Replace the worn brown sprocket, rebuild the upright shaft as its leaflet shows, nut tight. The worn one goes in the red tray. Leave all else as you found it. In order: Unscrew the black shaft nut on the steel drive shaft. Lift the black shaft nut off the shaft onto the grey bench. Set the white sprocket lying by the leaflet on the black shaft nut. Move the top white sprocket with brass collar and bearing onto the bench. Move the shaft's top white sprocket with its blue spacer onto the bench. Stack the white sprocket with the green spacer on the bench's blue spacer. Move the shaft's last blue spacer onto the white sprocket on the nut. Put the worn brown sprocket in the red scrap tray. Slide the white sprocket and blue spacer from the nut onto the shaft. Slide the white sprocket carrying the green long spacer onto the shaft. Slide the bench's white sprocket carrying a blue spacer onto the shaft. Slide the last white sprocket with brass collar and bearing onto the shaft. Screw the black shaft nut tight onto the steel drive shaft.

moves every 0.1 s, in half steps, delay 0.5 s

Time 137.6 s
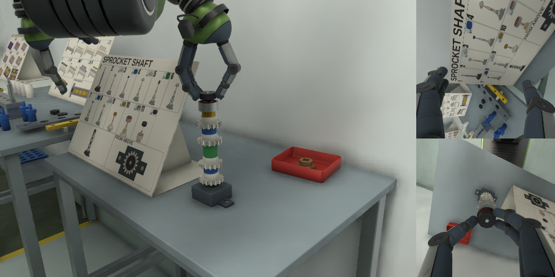C518 R502534414500600500407500536028t500478645i512522647m488523647e477493335 L423525471535572560464569438126t500575645i512426647m488426647e367489375

R499500498500476500500i500501500
R499500498500454500500t500499501
R499498498500430500500
R497498499500412500500
R497498499500402500500
R499498498502400499500
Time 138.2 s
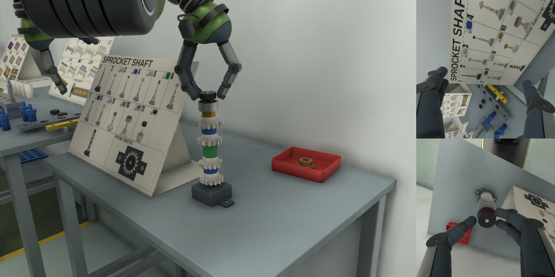C518 R502534414500600500406500534032t500475645i512524647m488525647e477493335 L423525471535572560464569438126t500575645i512426647m488426647e367489375

R499498498502398499500
R499498498502398499500
R500498500502398499500
R500498500504408499500
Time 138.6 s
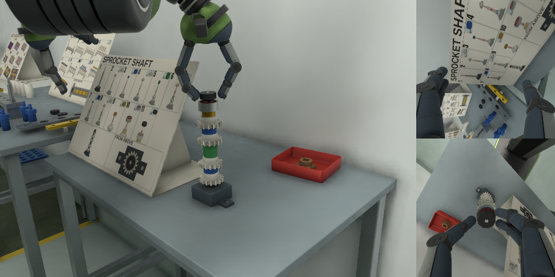C518 R502535414500600499400500495033t500474646i512525646m488525647e476492330 L423525471535572560464569438126t500575645i512426647m488426647e367489375

R500498500504424499500
R500498500504446499500
R500500500502468499500
hold
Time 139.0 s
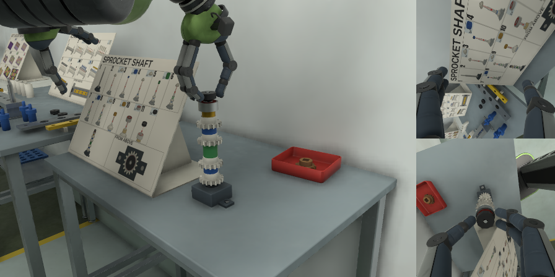C518 R502534414499600499419499442033t500474646i512525646m488525647e474490321 L423525470535572560464569438126t500575645i512426647m488426647e367489375

hold
hold
hold
Rt500505500i500496500m500496500
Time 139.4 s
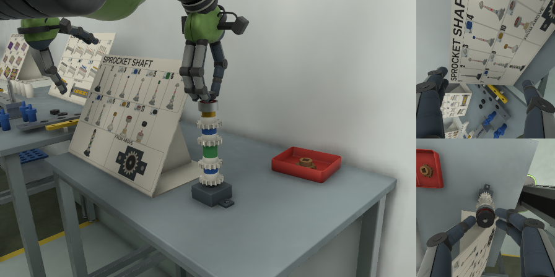C518 R502534414500600500448500414033t500474646i512525646m488525647e470489316 L423525470535572560464569438126t500575645i512426647m488426647e367489375

R500502500t500506500i500490500m500490500
Rt500506500i500490500m500495500
Rt500501500i500495500m500495500
Rt500507498i500496499m500496499
R499500498500502500500t500518492i500488495m500487495
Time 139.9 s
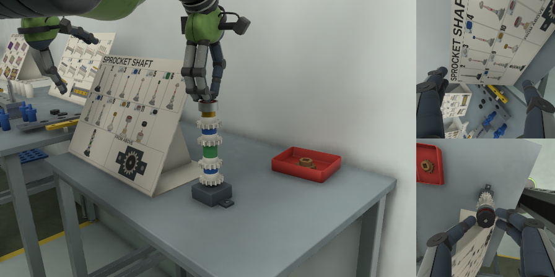C518 R502534414500600500452500412033t500474646i512525646m488525647e469489316 L423525471535572560464569438126t500575645i512426647m488426647e367489375

R502500499500514500500t500528486i500480491m500480491
R501500497500530500500t500529486i500479491m500478491
R501498497500552500500t500529486i500478491m500478491
R501498497500570500500i500477490m500477490
R501498496500582500500t500529486
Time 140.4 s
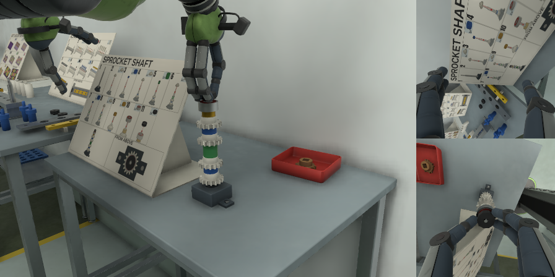C518 R502535414500600500452500412024t500478646i512519647m488519647e469489316 L423525470535572560464569438126t500575645i512426647m488426647e367489375

R501498497499588498500
R501498497499592498500
R501498496499592498500
R501498496499592498500
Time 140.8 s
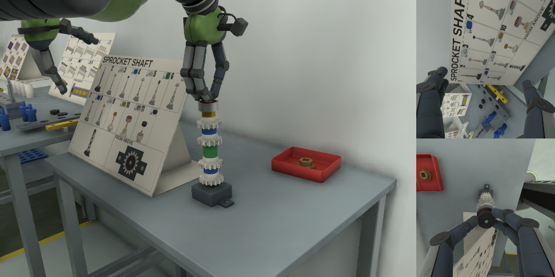C518 R502535414500600500437500423021t500480645i512518646m488518646e471489317 L423525471535572560464569438126t500575645i512426647m488426647e367489375

R500498500502590499500
R499498503502578499500i500482492m500473489
R500498506499562498500
R500498506499540498500t500526487i500485493m500469487
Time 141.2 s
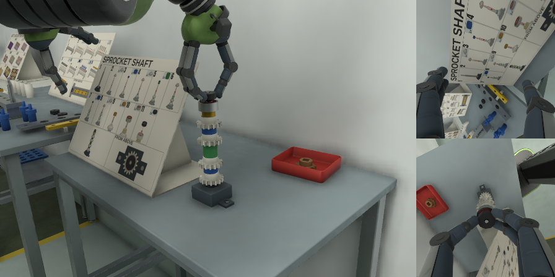C518 R502535414500600500408499460021t500480645i512518646m488519646e474491322 L423525471535572560464569438126t500575645i512426647m488426647e367489375

hold
R502498512502510499500t500525487i500487493m500472489
Rt500524488i500490495m500473490
hold
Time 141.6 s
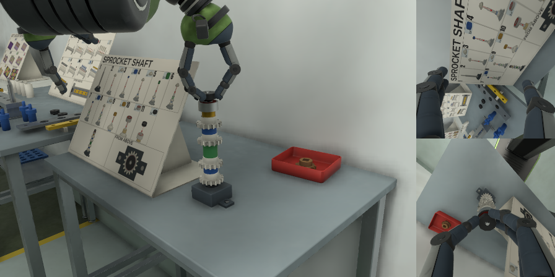C518 R502535413500600500400500506018t500482644i512513645m488522647e476492328 L423524470535572560464570438126t500575645i512426647m488426647e367489375

Rt500523489i500492497
Rt500512495i500496498m500486496
R502496514502498499500t500499500i500499500m500499500
R502496514502496499500t500498500i500501500m500501500
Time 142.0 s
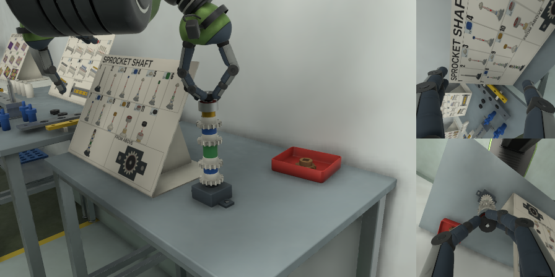C518 R502535412500600500402500519014t500484644i512508643m488523647e476493331 L423524470535572560464570438126t500575645i512426647m488426647e367489375

Rt500497500i500502500m500502500
Rt500497500i500503500m500503500
R502498512t500492500i500512500m500506499
Rt500490501i500517502
Ri500518502m500502499
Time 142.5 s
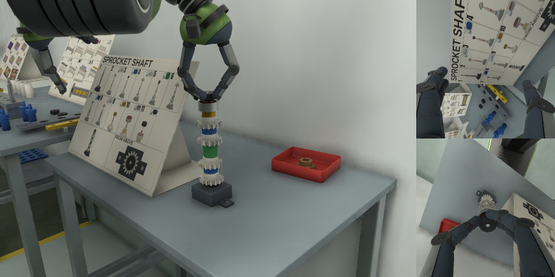C518 R502535412500600500402500519017t500483644i512509644m488525647e476493331 L423524470535572560464570438126t500575645i512426647m488426647e367489375

R499498504t500495501i500517502
R498490501500492500500t500489501i500516501m500507500
R499478498500484500500t500485500i500514500m500513500
R499460496500474500500i500509500m500512500
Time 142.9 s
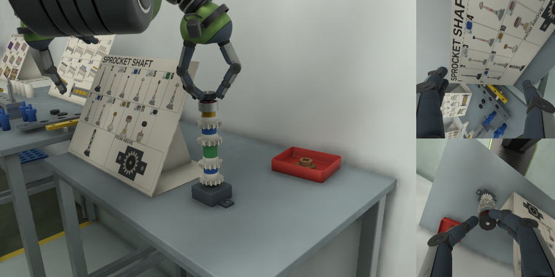C518 R502534413500600500402500518028t500477644i512517644m488529647e477493332 L423524470535572560464570438126t500575645i512426647m488426647e367489375

R503448497501466502500t500492500
R511444495505460503500
R521446493508458506500
R535454491513460508500
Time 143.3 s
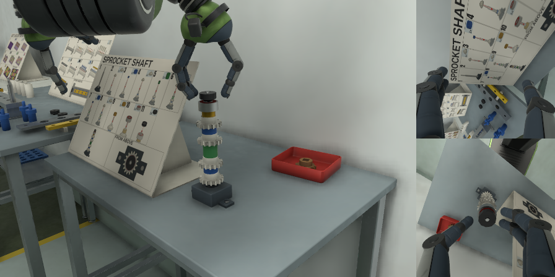C518 R502534414500600500401500516051t500467645i512537647m488533647e477493332 L423525471535572560464569438126t500575645i512426647m488426647e367489375

R545460490516464512500
R553464488517466514500
R557466487517466516500
R557466488517464516500
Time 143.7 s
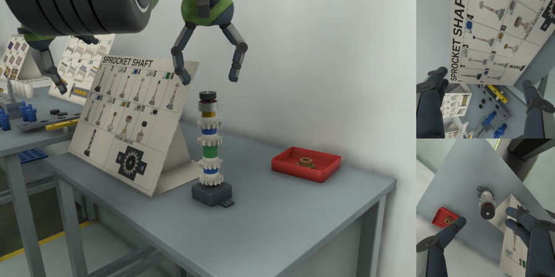C518 R503526414499600501400499497069t500456645i512543646m488542647e476492330 L423525471535572560464569438126t500575645i512426647m488426647e367489375

R555466489517466516500
R550472491515470514500
R540476494512476511500
R525486494508484506500
